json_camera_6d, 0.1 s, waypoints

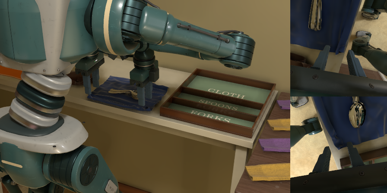R 0 6 1434, 2 85 52, 46 -47 75, 39. L -182 -32 1508, 1 86 51, -43 47 -77, 41. Base. Camera 719, 1 -89 -46
{"right": {"position": [0.000, 0.006, 1.434], "rotation": [-0.886, -0.222, 0.406, 0.462, -0.469, 0.752], "gripper": 0.039}, "left": {"position": [-0.182, -0.032, 1.508], "rotation": [0.901, 0.211, -0.378, -0.433, 0.469, -0.770], "gripper": 0.041}, "base": [0.000, 0.000, 0.000]}

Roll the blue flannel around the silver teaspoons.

{"right": {"position": [0.000, 0.009, 1.436], "rotation": [-0.887, -0.221, 0.406, 0.462, -0.469, 0.752], "gripper": 0.039}, "left": {"position": [-0.182, -0.029, 1.509], "rotation": [0.901, 0.213, -0.377, -0.433, 0.468, -0.770], "gripper": 0.041}, "base": [0.000, 0.000, 0.000]}
